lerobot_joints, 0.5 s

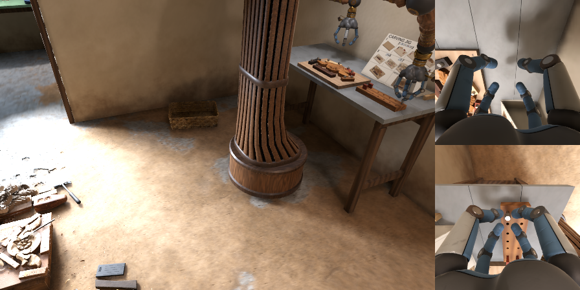R joints 85 88 -126 107 76 -56 -108, 476 -563 79, 0 0 -100, -71 70 0, 32, tips 0 -26 179, 26 0 179, 0 26 179, -26 0 179. L joints 44 71 -99 95 70 -83 -80, 687 192 142, 0 0 -100, 70 71 0, 67, tips 0 43 179, 43 0 179, 0 -44 179, -44 0 179. Torso joints 464. Base. Camera -1059 -1568 808, 31 75 -58, 93 -37 1
{"right_j1.pos": 84.8, "right_j2.pos": 88.2, "right_j3.pos": -126.4, "right_j4.pos": 107.2, "right_j5.pos": 75.7, "right_j6.pos": -55.9, "right_j7.pos": -108.2, "right_grip.pos": 16, "right_thumb_x.pos": 0.0, "right_thumb_y.pos": -25.9, "right_thumb_z.pos": 179.0, "right_index_x.pos": 25.7, "right_index_y.pos": 0.1, "right_index_z.pos": 178.8, "right_middle_x.pos": 0.0, "right_middle_y.pos": 25.6, "right_middle_z.pos": 178.8, "right_ring_x.pos": -25.9, "right_ring_y.pos": 0.0, "right_ring_z.pos": 178.9, "left_j1.pos": 43.7, "left_j2.pos": 71.3, "left_j3.pos": -99.3, "left_j4.pos": 95.2, "left_j5.pos": 70.3, "left_j6.pos": -82.8, "left_j7.pos": -80.4, "left_grip.pos": 34, "left_thumb_x.pos": 0.0, "left_thumb_y.pos": 43.3, "left_thumb_z.pos": 179.1, "left_index_x.pos": 43.3, "left_index_y.pos": 0.3, "left_index_z.pos": 178.5, "left_middle_x.pos": 0.1, "left_middle_y.pos": -43.7, "left_middle_z.pos": 178.6, "left_ring_x.pos": -43.8, "left_ring_y.pos": -0.1, "left_ring_z.pos": 178.9, "t1.pos": 464.5, "forward.pos": 0.0, "left.pos": 0.0, "turn_left.pos": 0.0}

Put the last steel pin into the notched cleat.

{"right_j1.pos": 84.1, "right_j2.pos": 86.4, "right_j3.pos": -127.6, "right_j4.pos": 105.9, "right_j5.pos": 73.4, "right_j6.pos": -55.2, "right_j7.pos": -107.7, "right_grip.pos": 8, "right_thumb_x.pos": 0.0, "right_thumb_y.pos": -16.7, "right_thumb_z.pos": 179.0, "right_index_x.pos": 17.2, "right_index_y.pos": 0.1, "right_index_z.pos": 179.0, "right_middle_x.pos": 0.0, "right_middle_y.pos": 17.0, "right_middle_z.pos": 179.0, "right_ring_x.pos": -16.3, "right_ring_y.pos": 0.0, "right_ring_z.pos": 179.1, "left_j1.pos": 43.7, "left_j2.pos": 71.3, "left_j3.pos": -99.3, "left_j4.pos": 95.2, "left_j5.pos": 70.3, "left_j6.pos": -82.7, "left_j7.pos": -80.4, "left_grip.pos": 34, "left_thumb_x.pos": 0.0, "left_thumb_y.pos": 43.4, "left_thumb_z.pos": 179.1, "left_index_x.pos": 43.4, "left_index_y.pos": 0.4, "left_index_z.pos": 178.5, "left_middle_x.pos": 0.1, "left_middle_y.pos": -43.8, "left_middle_z.pos": 178.6, "left_ring_x.pos": -43.2, "left_ring_y.pos": -0.3, "left_ring_z.pos": 178.8, "t1.pos": 464.5, "forward.pos": 0.0, "left.pos": 0.0, "turn_left.pos": 0.0}
